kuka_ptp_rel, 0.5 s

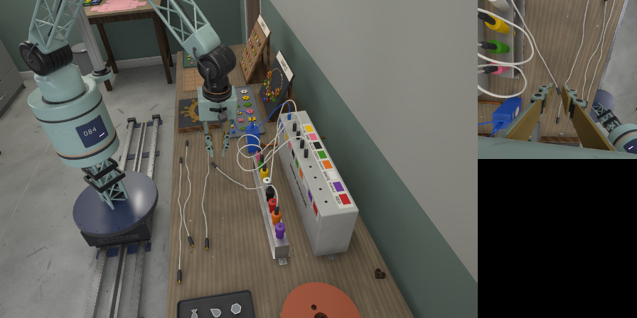R joints -11 45 97 1 46 -127, 786 149 122, -13 -1 -99, -68 -73 10, 26. Torso joints 140. Camera 1434 -450 844, -51 55 -66, 77 63 -7

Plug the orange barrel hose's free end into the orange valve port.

PTP_REL {A1 -3.86, A2 1.04, A3 8.10, A4 -8.29, A5 -12.18, A6 -11.50}
